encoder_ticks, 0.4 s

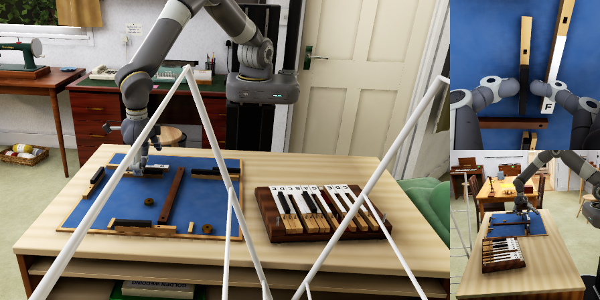R joints 36 48 3 86 -20 58 133, 564 -350 38, -5 0 -100, -100 -2 5, 13, tips 0 -20 158, 30 125 157, 0 17 160, -30 125 157. Torso joints 787. Base. Camera 1553 -66 570, -91 -3 -42, -4 100 3
2457,2589,2079,3024,1817,2703,3560,13,0,-20,158,30,125,157,0,17,160,-30,125,157,787,0,0,2048

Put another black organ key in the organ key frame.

2457,2589,2079,3024,1817,2703,3560,3,0,-15,157,30,125,156,0,12,160,-30,125,156,787,0,0,2048
